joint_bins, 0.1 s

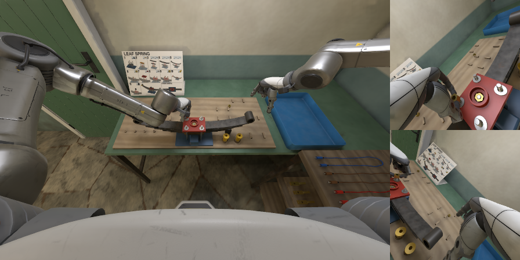R joints 100 86 -111 113 -100 32 -145, 570 -296 277, 0 0 -100, 94 34 0, 69, tips 9 -7 133, 16 109 135, 7 47 81, -11 43 71. L joints 85 48 -112 121 22 -52 104, 585 46 160, 3 -3 -100, -93 38 -4, 5, tips 17 -36 122, 19 -66 123, 7 -48 68, -11 -46 61. Torso joints 803. Base. Head 0 55. Camera 128 -1 690, 57 0 -82, 0 -100 0

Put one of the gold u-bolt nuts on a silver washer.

128 128 128 128 128 128 128 170 128 128 128 128 128 128 128 128 128 128 128 128 126 128 128 127 127 128 128 0 128 128 128 128 128 128 128 128 128 128 128 128 128 128 128 128 128 128
